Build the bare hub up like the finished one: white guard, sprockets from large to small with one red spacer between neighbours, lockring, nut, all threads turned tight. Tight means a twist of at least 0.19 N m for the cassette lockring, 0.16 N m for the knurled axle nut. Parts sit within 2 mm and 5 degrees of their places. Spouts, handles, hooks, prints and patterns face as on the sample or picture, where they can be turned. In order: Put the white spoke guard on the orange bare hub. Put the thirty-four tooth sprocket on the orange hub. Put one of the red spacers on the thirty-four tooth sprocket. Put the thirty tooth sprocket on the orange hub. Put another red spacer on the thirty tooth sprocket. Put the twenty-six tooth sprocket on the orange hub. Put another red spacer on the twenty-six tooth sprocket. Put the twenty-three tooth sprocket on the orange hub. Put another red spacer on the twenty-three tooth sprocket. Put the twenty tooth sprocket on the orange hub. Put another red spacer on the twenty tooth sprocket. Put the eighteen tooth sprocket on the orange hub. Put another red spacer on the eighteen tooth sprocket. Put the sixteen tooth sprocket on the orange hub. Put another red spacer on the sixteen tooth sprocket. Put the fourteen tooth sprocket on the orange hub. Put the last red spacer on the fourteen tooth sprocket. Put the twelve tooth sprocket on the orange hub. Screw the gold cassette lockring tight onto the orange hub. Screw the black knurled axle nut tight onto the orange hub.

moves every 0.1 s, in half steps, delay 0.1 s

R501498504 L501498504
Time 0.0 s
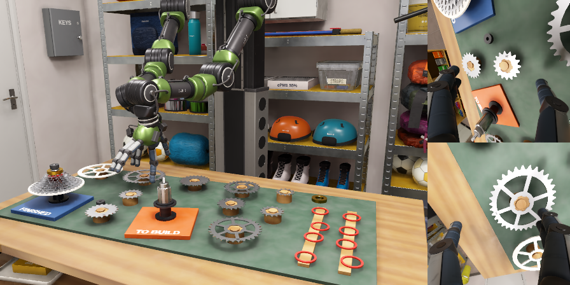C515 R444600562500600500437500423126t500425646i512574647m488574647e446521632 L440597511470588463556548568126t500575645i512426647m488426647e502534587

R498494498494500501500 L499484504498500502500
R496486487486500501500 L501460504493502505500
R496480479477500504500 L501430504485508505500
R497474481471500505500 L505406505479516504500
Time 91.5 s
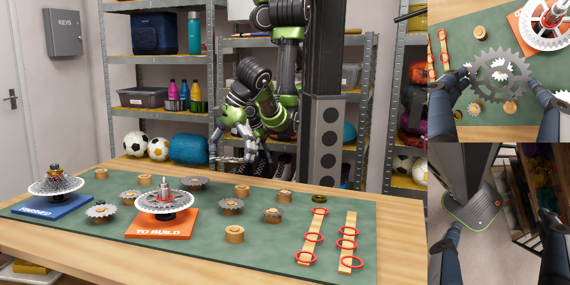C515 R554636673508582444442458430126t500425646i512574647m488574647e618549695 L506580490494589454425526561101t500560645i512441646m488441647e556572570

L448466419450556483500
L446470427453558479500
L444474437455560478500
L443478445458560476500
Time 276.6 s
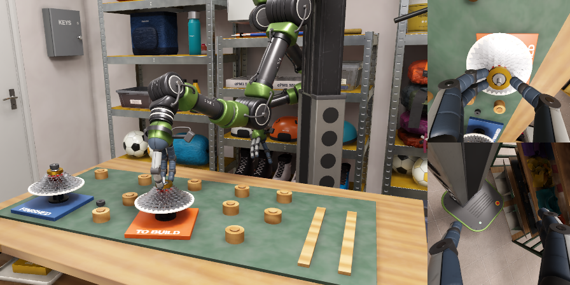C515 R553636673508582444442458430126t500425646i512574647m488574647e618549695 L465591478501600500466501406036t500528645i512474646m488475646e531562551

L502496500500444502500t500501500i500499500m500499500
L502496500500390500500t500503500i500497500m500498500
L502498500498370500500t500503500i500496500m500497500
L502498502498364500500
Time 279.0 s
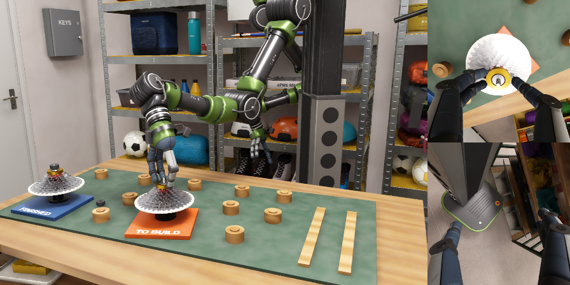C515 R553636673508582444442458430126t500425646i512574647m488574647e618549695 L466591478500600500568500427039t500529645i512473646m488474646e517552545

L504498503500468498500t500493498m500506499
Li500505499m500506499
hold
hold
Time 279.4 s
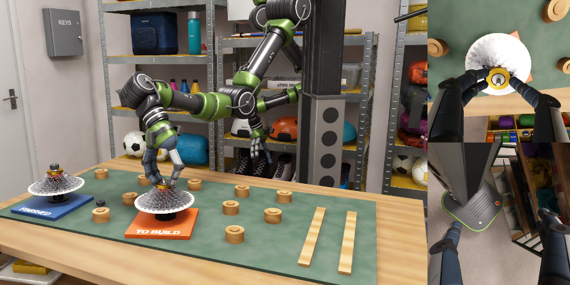C515 R553636673508582444442458430126t500425646i512574647m488574647e618549695 L466591478501600500582500443034t500526644i512475646m488475646e516550543

L502498502500546502500t500495500m500506499
L502498502500592502500
L502498502500626500500
L502498502500636500500
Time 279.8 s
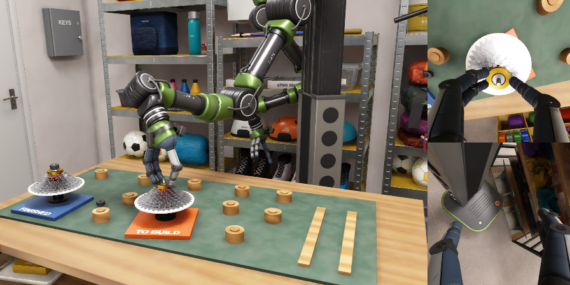C515 R553636673508582444442458430126t500425646i512574647m488574647e618549695 L465591478500600500559500420034t500527645i512476646m488476646e520555547

L502500500500638500500t500497499i500502500m500504499
L500500500500636502500
L500500500498622502500i500501500
L500500502497596504500i500501500m500503500
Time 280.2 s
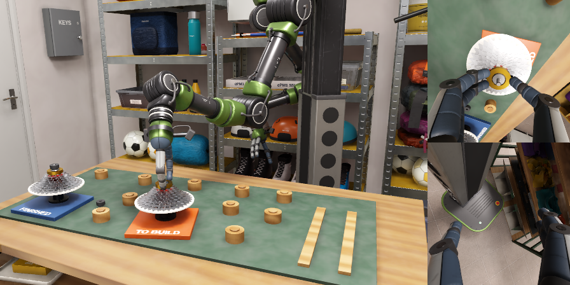C515 R554636673508582444442458430126t500425646i512574647m488574647e618549695 L465590478501600501482501402034t500527645i512477646m488476646e529561551

L502500502498520502500t500499500m500501500
L502500502500444502500t500501500i500499500m500499500
L500500502500388500500t500502500i500498500m500498500
L500500502500368500500t500504500i500496500m500497500
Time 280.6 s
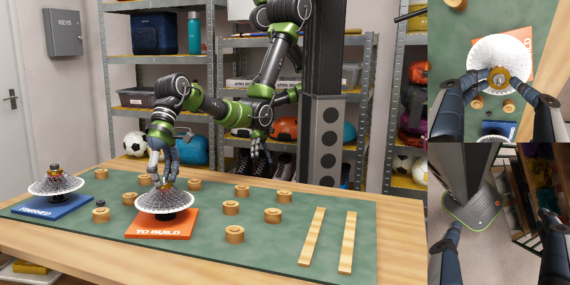C515 R554636673508582444442458430126t500425646i512574647m488574647e618549695 L466590478500600501477501403035t500528645i512476646m488475647e528561551

L500498500498364500500i500496500m500497500
L500498500498366500500t500500501i500499500m500501500
L502496500498380500500t500496500i500503500m500504500
L502496500498406498500t500492499i500506499m500507499
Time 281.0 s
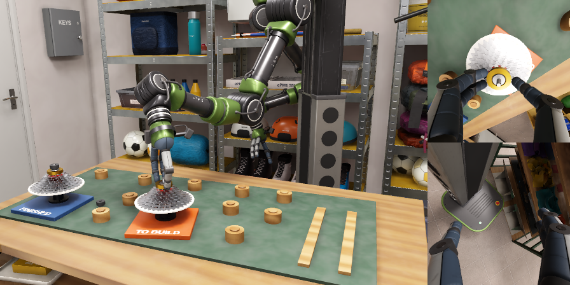C515 R553636673508582444442458430126t500425646i512574647m488574647e618549695 L465591478500600501555501416041t500531645i512473646m488473647e519554546

L502496500498480498500t500492498i500506499
L502496500500558500500t500493498i500507499m500506498
L502498502500612500500m500506499
L504496503500632500500t500494499i500507499m500505499
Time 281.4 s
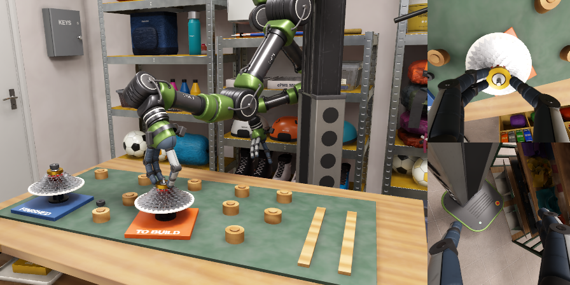C515 R553636673508582444442458430126t500425646i512574647m488574647e618549695 L465591478500600501558501419035t500527645i512475646m488476646e520555547

L504498503498636500500
L502498500498634502500
L502498500500622502500
L502496500499594504500t500495499i500505499m500503499
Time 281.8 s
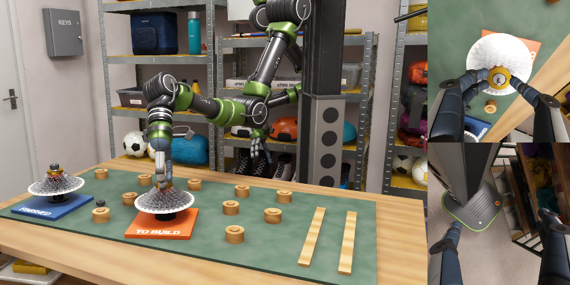C515 R553636673508582444442458430126t500425646i512574647m488574647e618549695 L465591478501600500482501402034t500527645i512475646m488476646e529561551

L502498500500520502500t500499500i500502500m500501500
L502498500500442502500t500501500i500499500m500499500
L502498500500388500500t500503500i500498500m500498500
L502498502498368500500t500504500i500496500m500497500
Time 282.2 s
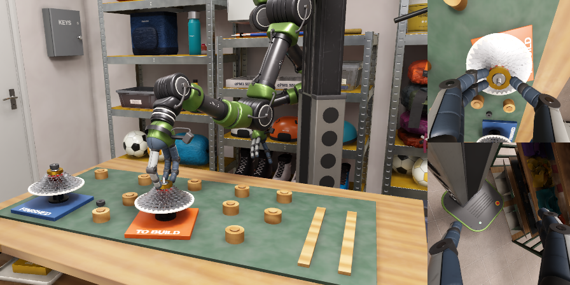C515 R554636673508582444442458430126t500425646i512574647m488574647e618549695 L465591478500600501477501403037t500528645i512475647m488475647e528561551

L502498502498364500500m500497500
L500496502498366500500t500496500i500502500m500501500
L502496500498380500500t500497500m500503500
L502496500498406498500t500494499i500506499m500506499
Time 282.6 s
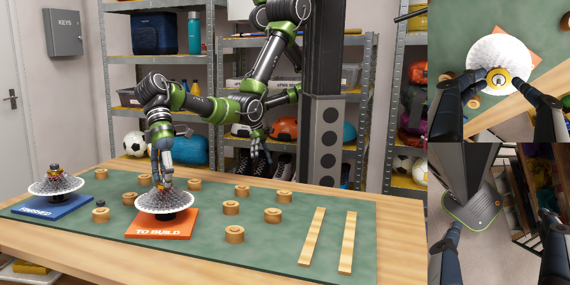C515 R553636673508582444442458430126t500425646i512574647m488574647e618549695 L465591478500600500555501416040t500530645i512473647m488473647e519554546

L502498500500482500500t500494498i500506498m500506498
L502498502500558500500
L502498502500612500500t500494499i500506499m500507499
L502496502500632500500i500505499
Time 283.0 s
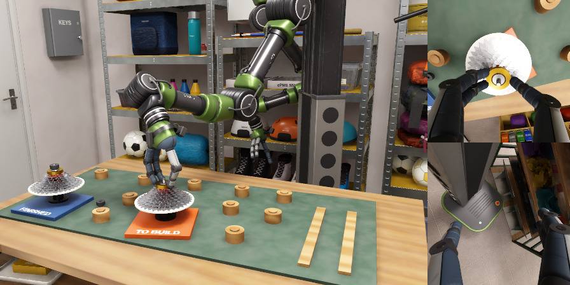C515 R553636673508582444442458430126t500425646i512574647m488574647e618549695 L465591478500600500558500419035t500528644i512476646m488476646e521556547

L502498500500636500500
L502498500500634502500t500493499
L502498500498620502500
L502498500498594502500t500495499i500503500m500504499
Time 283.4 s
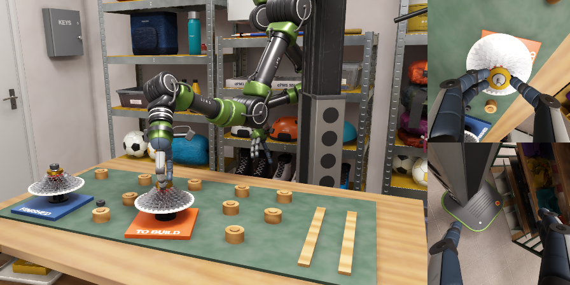C515 R554636673508582444442458430126t500425646i512574647m488574647e618549695 L465591478501600501481501402034t500528645i512477646m488476647e529561551

L502498502498518502500t500498500i500501500m500502500
L502498502500442502500t500501500i500499500m500499500
L502498502500388500500t500503500i500498500m500498500
L500498502500368500500t500504500i500496500m500497500
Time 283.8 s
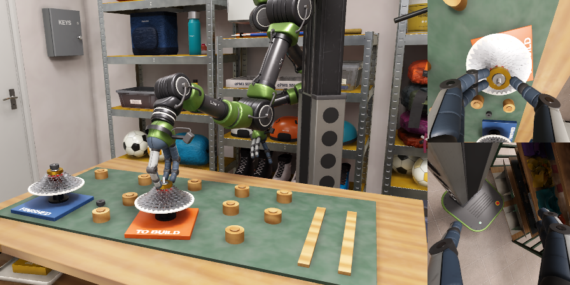C515 R554636673508582444442458430126t500425646i512574647m488574647e618549695 L466591478500600500477500403036t500529645i512476646m488475647e528561551

L500498500498364500500m500497500
L500498500498366498500t500496500i500500501m500502499
L502496500498378498500t500497500i500503500m500504499
L502496500498406498500t500494499i500506499m500507498
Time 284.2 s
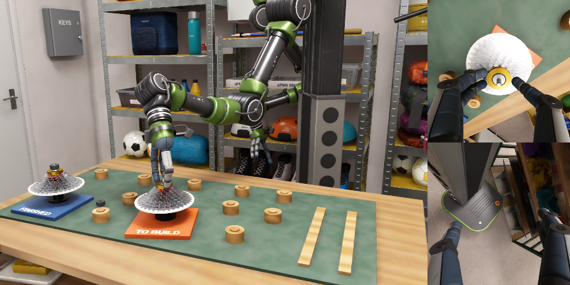C515 R553636673508582444442458430126t500425646i512574647m488574647e618549695 L465591478500600500554501416039t500530645i512473647m488473647e519554546

L504496501500480500500t500494498i500507498m500507498
L504498501500558500500m500506499
L504498503500612500500t500496499i500505499m500503500
L504498503500632500500m500504500
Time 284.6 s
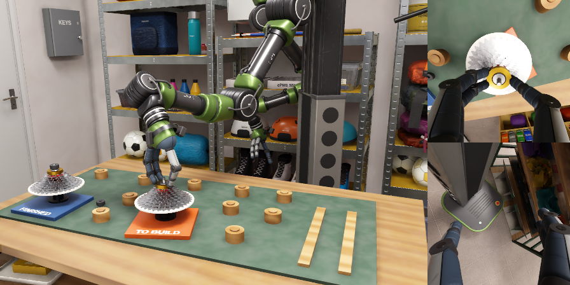C515 R553636673508582444442458430126t500425646i512574647m488574647e618549695 L465591478500600501559501419034t500527644i512475646m488476646e521555547

L504498503498636500500t500495500i500506499
L502498500498634502500t500494499m500505499
L502498500498622502500
L502498500498596502500t500495499i500505499m500504499
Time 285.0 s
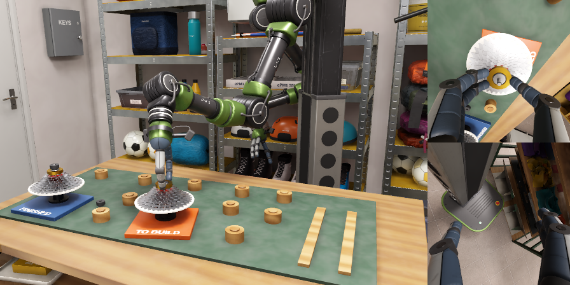C515 R553636673508582444442458430126t500425646i512574647m488574647e618549695 L465591478501600501482501402034t500527645i512475647m488477646e529561551

L502498500500522502500t500499500i500502500m500501500
L502498500500444502500t500501500i500499500m500499500
L502498500500388500500t500503500i500498500m500498500
L502498500498368500500t500504500i500496500m500497500
